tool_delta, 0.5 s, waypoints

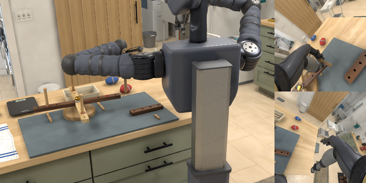R 204 418 1817, 0 100 0, -16 0 99, 96, tips 15 -12 123, 21 106 124, 4 106 125, -13 107 122, -28 104 102. L -99 658 1826, 0 100 0, 5 0 -100, 6, tips 15 -34 124, 25 -56 126, 6 -55 125, -10 -42 56, -22 -41 51. Base. Camera 1771, -2 38 92, 100 5 0

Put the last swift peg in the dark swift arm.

R500500500500500500500 L397487499500500499494t501488496i498508497m500504498r500500500l500500500 B500500500
